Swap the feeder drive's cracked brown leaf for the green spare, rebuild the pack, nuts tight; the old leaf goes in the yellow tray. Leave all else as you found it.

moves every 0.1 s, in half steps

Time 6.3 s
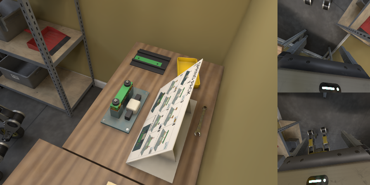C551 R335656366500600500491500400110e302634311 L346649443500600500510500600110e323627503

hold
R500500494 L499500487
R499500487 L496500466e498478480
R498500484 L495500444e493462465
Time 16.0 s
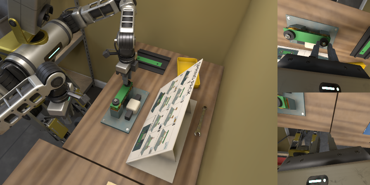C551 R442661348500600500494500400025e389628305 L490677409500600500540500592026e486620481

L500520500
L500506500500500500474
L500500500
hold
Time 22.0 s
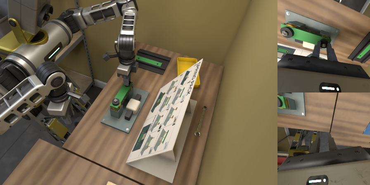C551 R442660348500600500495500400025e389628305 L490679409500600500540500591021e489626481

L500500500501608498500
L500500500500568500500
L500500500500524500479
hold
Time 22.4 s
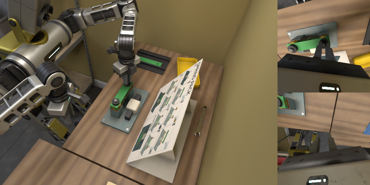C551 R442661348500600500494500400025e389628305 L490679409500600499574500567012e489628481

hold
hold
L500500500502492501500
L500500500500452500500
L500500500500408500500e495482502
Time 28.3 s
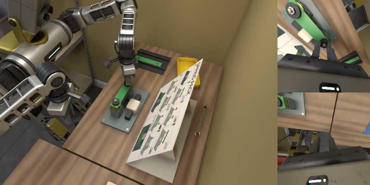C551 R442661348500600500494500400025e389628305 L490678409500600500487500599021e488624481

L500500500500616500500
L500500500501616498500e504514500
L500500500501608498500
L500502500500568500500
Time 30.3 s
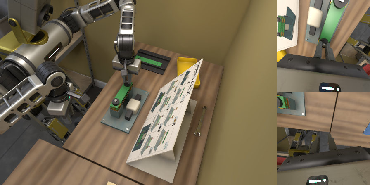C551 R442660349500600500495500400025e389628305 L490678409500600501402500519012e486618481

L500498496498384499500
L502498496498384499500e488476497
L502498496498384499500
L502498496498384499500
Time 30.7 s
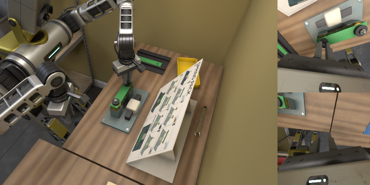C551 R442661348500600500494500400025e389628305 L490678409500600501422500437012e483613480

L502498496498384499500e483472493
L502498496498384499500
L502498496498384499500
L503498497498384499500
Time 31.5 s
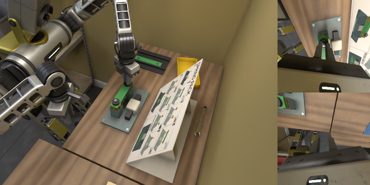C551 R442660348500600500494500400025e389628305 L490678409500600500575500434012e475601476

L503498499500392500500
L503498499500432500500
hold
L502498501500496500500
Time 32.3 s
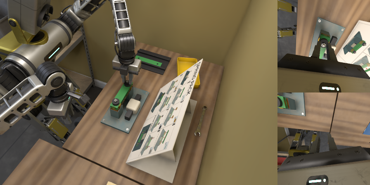C551 R442661348500600500494500400025e389628305 L490678409500600500595500470027e472598474

L500500500
L500502500500500500500
L500500500500508500500
L500500500500548500500
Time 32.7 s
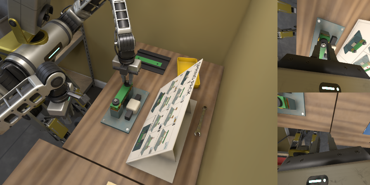C551 R442661348500600500494500400025e389628305 L490678409501600500593500464021e472598474

L500500500500592500500
L500502500500612500500
L500500500500616500500e523526513
L500500500500616500500
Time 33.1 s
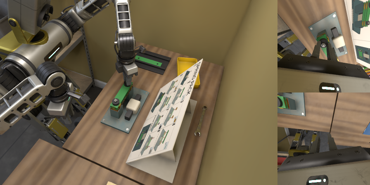C551 R442660348500600500494500400025e389628305 L490678409500600500536500407021e477603477

L500500500500616500500
L500502500500616500500
L500500500500616500500
L500500500500616500500e513522505
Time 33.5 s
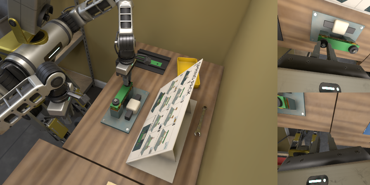C551 R442661348500600500494500400025e389628305 L490678409500600500452500412021e482610479

L500500500501616498500
L500500500501616498500
L499502502500616500500
L500500500500616500500
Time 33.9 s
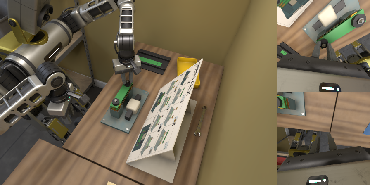C551 R442661348500600500494500400025e389628305 L490678409500600500402500481021e484615480

L500500500500616500500e510520502
L500500500502616501500
L500500500500616500500
L500500500500616500500
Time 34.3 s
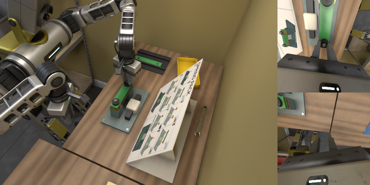C551 R442661348500600500494500400025e389628305 L490678409500600500422500563021e487620481

L500500500500616500500e506516500
L500502500500616500500
L500500500500616500500
L500500500500616500500
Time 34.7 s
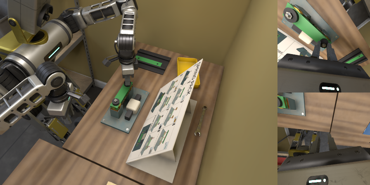C551 R442661348500600500494500400025e389628305 L490678409500600500498500600021e488625481

L500500500501616498500e504512502
L500502500501616498500
L500500500500608500500
L500500500502568501500
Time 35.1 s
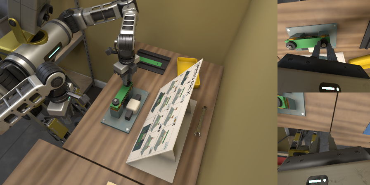C551 R442661348500600500494500400025e389628305 L490678409500600500571500571021e489628481

L500500500500524500479
hold
hold
hold
L500500500500492500500
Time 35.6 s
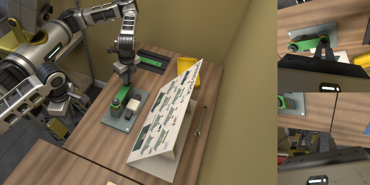C551 R442661348500600500494500400025e389628305 L490678409500600500574500568012e490629481

L500500500500452500500
L500500500500408500500e494482498
L500500500500388500500
L498500499500384500500
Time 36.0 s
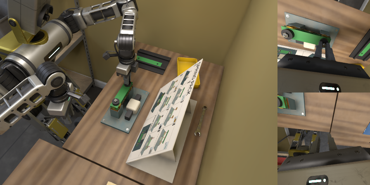C551 R442661348500600500494500400025e389628305 L490678409500600500526500597012e489626481

L498500499500384500500
L498500499499384502500e493478497
L499500497499384502500
L499500497498384499500
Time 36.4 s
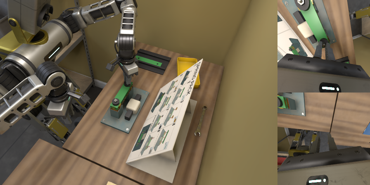C551 R442660349500600500494500400025e389628305 L490678409500600500442500582012e487622481

L499500497498384499500
L499500497498384499500e490478498
L499500497500384500500
L499500497500384500500
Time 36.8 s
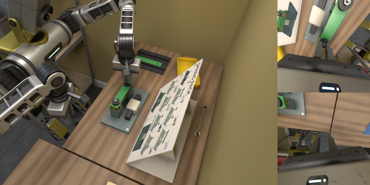C551 R442661348500600500494500400025e389628305 L490678409500600501400500508012e485617481

L502500496498384499500e488474497
L502500496498384499500
L502500496498384499500
L502500496498384499500
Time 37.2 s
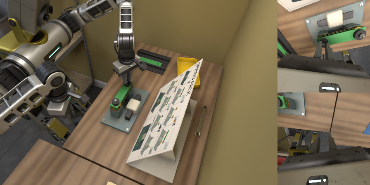C551 R442660348500600500494500400025e389628305 L490678409500600500430500429012e483612480

L502500496498384499500e483470493
L502500496500384500500
L503500499500384500500
L503500499500384500500
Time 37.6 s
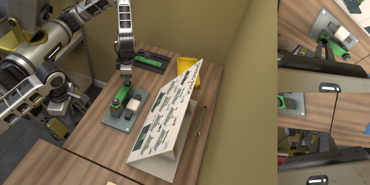C551 R442660348500600500494500400025e389628305 L490678409500600500498500400012e479606478

L503500499500384500500e476468486
L503500499501384498500
L503500499501384498500
L503500499500392500500
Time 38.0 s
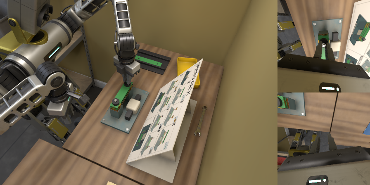C551 R442661348500600500494500400025e389628305 L490678409500600500582500443012e474600475

L503500499500432500500
hold
L500500500500496500500
hold
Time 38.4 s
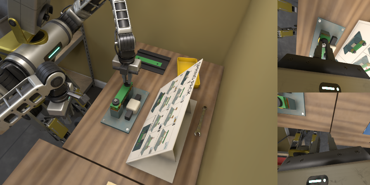C551 R442661348500600500494500400025e389628305 L490678409500600500596500470012e472598474

hold
L502500501500502500515
L500500500500502500509
hold
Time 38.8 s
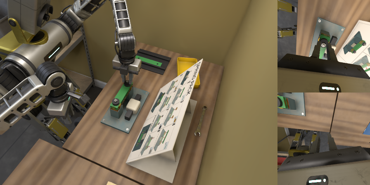C551 R442661348500600500494500400025e389628305 L490678409500600500595500470021e472598474

L500500500
L500500500501508498500
L500500500501548498500
L500500500500592500500
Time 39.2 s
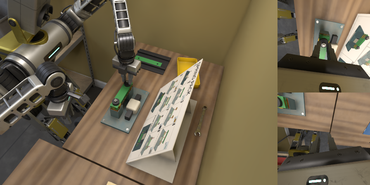C551 R442661348500600500494500400025e389628305 L490678409501600500585500447021e473599475

L500500500499612502500
L500500500500614500500
L500500500500616500500
L500502500500616500500e518526509
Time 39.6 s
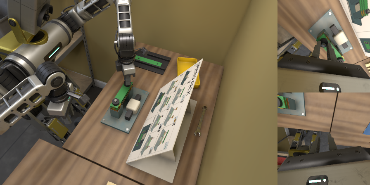C551 R442661348500600500494500400025e389628305 L490678409500600500515500401021e479606478

L502502501500616500500
L500500500500616500500
L500500500500616500500
L500500500500616500500
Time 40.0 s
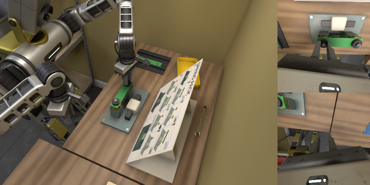C551 R442661348500600500494500400025e389628305 L490678409500600500434500425021e483612480

L500500500500616500500e511520505
L500500500500616500500
L500500500500616500500
L500502500500616500500
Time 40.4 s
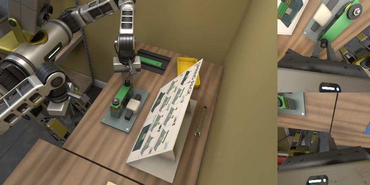C551 R442661348500600500494500400025e389628305 L490678409500600500400500502021e485617480

L500500500500616500500e507518503
L500500500500616500500
L498500499500616500500
L500500500500616500500
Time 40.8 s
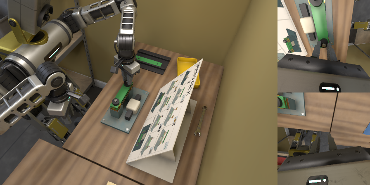C551 R442661348500600500494500400025e389628305 L490678409500600500438500578021e487622481

L500500500500616500500e506516500
L500500500500616500500
L500500500500616500500
L500502500500616500500
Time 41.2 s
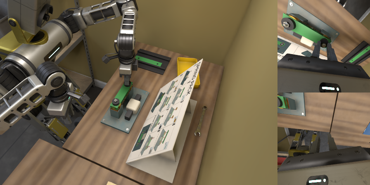C551 R442661348500600500494500400025e389628305 L490678409500600500520500598021e489626481

L500502500500616500500e504512502
L500500500501608498500
L500498500500568500500
L500500500500524500479
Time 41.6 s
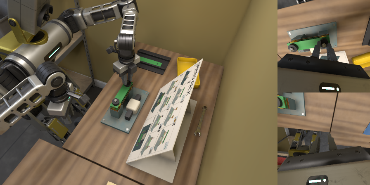C551 R442661348500600500494500400025e389628305 L490678409500600500574500568020e489628481

hold
hold
hold
L500500500500492500500
L500500500500454500500
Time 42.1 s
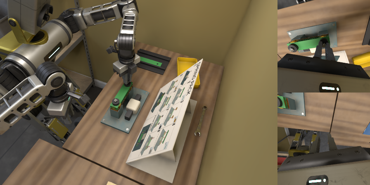C551 R442661348500600500494500400025e389628305 L490678409500600499572500569012e489628481

L500500500500412500500
L500500500500392500500e494482498
L500500500500388500500
L498500499500388500500
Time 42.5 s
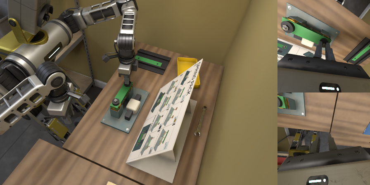C551 R442661348500600500494500400025e389628305 L490678409501600500507500600012e489625481

L498500499499388502500e494482500
L499500497499388502500
L499500497500388500500
L499500497498388499500
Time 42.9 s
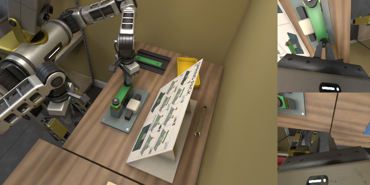C551 R442660349500600500494500400025e389628305 L490678409500600500430500571012e487622481

L499500497498388499500e491476501
L501500498498388499500
L501500498500388500500
L501500498500388500500
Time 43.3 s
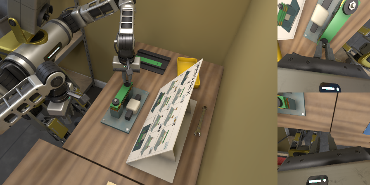C551 R442660348500600500494500400025e389628305 L490678409500600500400500495012e485617481

L501500498498388499500e486474497
L501500498498388499500
L501500498498388499500
L501500498500388500500
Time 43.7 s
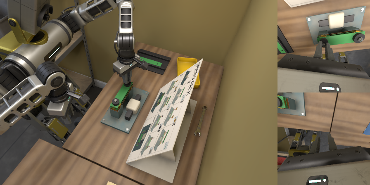C551 R442661348500600500494500400025e389628305 L490678409500600500437500422012e483612480

L501500498500388500500e484472491
L501500498500388500500
L501500498500388500500
L501500498500390500500
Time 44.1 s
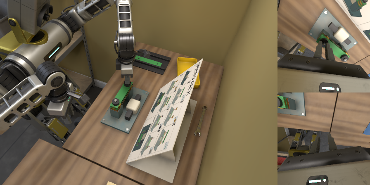C551 R442660348500600500494500400025e389628305 L490678409500600500516500401012e479606478

L501500498500390500500e477468488
L501500498500388500500
L500498500500388500500
L500498500500388500500
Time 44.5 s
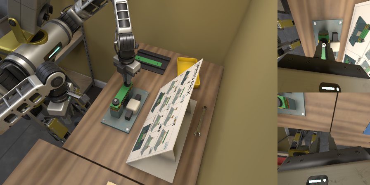C551 R442661348500600500494500400025e389628305 L490677409500600500584500446012e474600475

L500498500500396500500
L500486500500434500500
L500474500
L500480500
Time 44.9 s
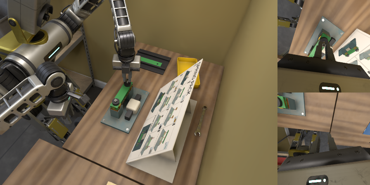C551 R442661348500600500494500400025e389628305 L490675409500600500600500493012e470596474

hold
L500500500500500500500
hold
R500500500500502500500 L501498503500502500500
R505500504500514500500 L503492510500508500500
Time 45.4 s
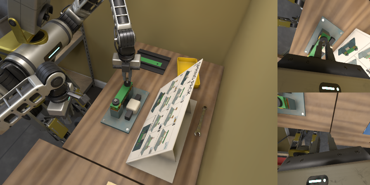C551 R442661348500600500494500400025e389628305 L490673409500600500600500493012e470595474

R510500508500528500500 L503488519500516500500
R513502512500542500500 L504490528500522500500
R516502515500554500500 L506496533500524500500
R517502516500562500500e516484509 L507504542500528500500
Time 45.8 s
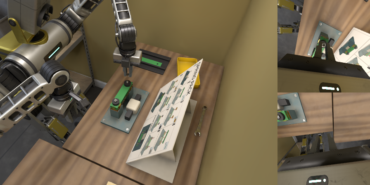C551 R445661351500600500465500406025e392627306 L491672414500600500598500478012e471596480

R518502518500568500500e515480510 L508512549500532500500
R520502519500574500500e517480511 L510520554500538500500
R522502520500578500500e521480513 L511528558502542501500e521534560
R523504522500584500500e523480513 L512540561502548501500e529554568
